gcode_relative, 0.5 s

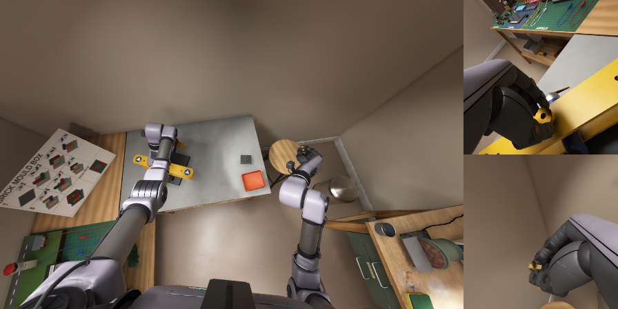R 484 -261 411, 83 8 -55, 22 -95 20, 1, tips 15 37 124, 21 52 125, 5 53 125, -11 45 120, -28 49 110. L 442 420 171, 0 0 -100, 98 -19 0, 18, tips 15 -29 124, 22 -63 125, 5 -61 125, -12 -43 56, -28 -40 50. Base. Camera 216 5 984, 36 3 -93, 8 -100 0

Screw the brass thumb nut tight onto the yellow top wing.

T1 G91 G1 X0.0 Y0.0 Z0.0 A0.0 B0.0 C0.0 S0.0
T2 G91 G1 X-0.1 Y-0.1 Z-6.3 A-0.2 B0.2 C-8.2 S2.9
